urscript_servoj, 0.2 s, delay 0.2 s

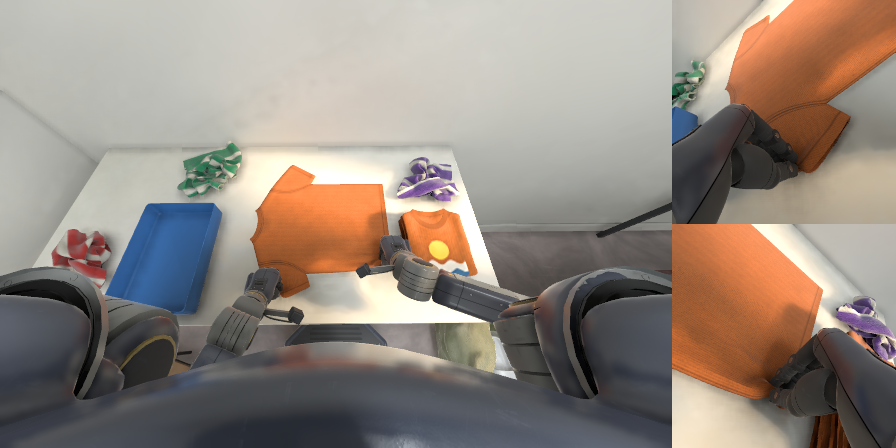R joints 82 47 -144 122 -10 -70 76, 321 -143 16, 0 0 -100, 100 1 0, 0, tips 15 36 126, 21 50 126, 4 50 126, -13 47 122, -28 49 109. L joints -12 -54 -7 129 -22 -41 26, 229 165 17, 0 0 -100, -100 -1 0, 0, tips 15 -38 126, 22 -50 126, 4 -51 126, -13 -47 122, -28 -49 109. Torso joints 619. Base. Head 0 62. Camera 94 -1 661, 47 0 -88, 0 -100 0
servoj([1.4349, 0.8210, -2.5083, 2.1310, -0.1812, -1.2143, 1.3281]) # right
rq_move(255) # right
set_thumb([0.015, 0.036, 0.126]) # right
set_index([0.021, 0.050, 0.126]) # right
set_middle([0.004, 0.050, 0.126]) # right
set_ring([-0.013, 0.047, 0.122]) # right
set_little([-0.028, 0.049, 0.109]) # right
servoj([-0.2016, -0.9427, -0.1159, 2.2565, -0.3757, -0.7095, 0.4585]) # left
rq_move(255) # left
set_thumb([0.015, -0.038, 0.126]) # left
set_index([0.022, -0.050, 0.126]) # left
set_middle([0.004, -0.051, 0.126]) # left
set_ring([-0.013, -0.047, 0.122]) # left
set_little([-0.028, -0.049, 0.109]) # left
set_torso([0.619])
set_base([0.000, 0.000, 0.0000])
set_head([-0.0009, 1.0808])

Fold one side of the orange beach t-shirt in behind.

servoj([1.4355, 0.8204, -2.5127, 2.1211, -0.1804, -1.2105, 1.3307]) # right
set_thumb([0.020, 0.080, 0.103]) # right
set_index([0.018, 0.029, 0.115]) # right
set_middle([0.005, 0.041, 0.120]) # right
set_little([-0.027, 0.049, 0.110]) # right
servoj([-0.2011, -0.9391, -0.1139, 2.2465, -0.3755, -0.7065, 0.4592]) # left
rq_move(254) # left
set_thumb([0.020, -0.080, 0.103]) # left
set_index([0.019, -0.027, 0.115]) # left
set_middle([0.005, -0.040, 0.120]) # left
